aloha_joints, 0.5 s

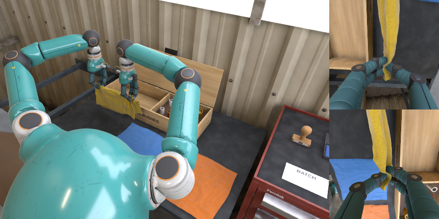R joints 138 25 -79 72 109 -94 89, 485 106 162, -1 0 -100, 98 -21 -1, 0, tips 0 -3 145, 12 10 148, -12 10 148. L joints 126 82 -79 98 -73 97 -148, 523 286 161, 0 0 -100, -98 21 0, 0, tips 0 11 144, 12 -1 146, -12 -3 144. Torso joints 355. Base. Camera -280 -339 789, 74 27 -62, 36 -93 2
[2.199, 1.437, -1.387, 1.706, -1.273, 1.687, -2.576, 0.00, 0.000, 0.011, 0.144, 0.012, -0.001, 0.146, -0.012, -0.003, 0.144, 2.404, 0.444, -1.376, 1.259, 1.903, -1.639, 1.556, 0.00, 0.000, -0.003, 0.145, 0.012, 0.010, 0.148, -0.012, 0.010, 0.148, 0.355, 0.000, 0.000, 0.000]

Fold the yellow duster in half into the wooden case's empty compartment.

[2.189, 1.377, -1.416, 1.622, -1.295, 1.659, -2.611, 0.00, 0.000, 0.002, 0.141, 0.012, 0.010, 0.141, -0.012, 0.002, 0.142, 2.377, 0.427, -1.389, 1.179, 1.876, -1.636, 1.483, 0.00, 0.000, 0.010, 0.139, 0.012, 0.003, 0.146, -0.012, 0.002, 0.145, 0.355, 0.000, 0.000, 0.000]
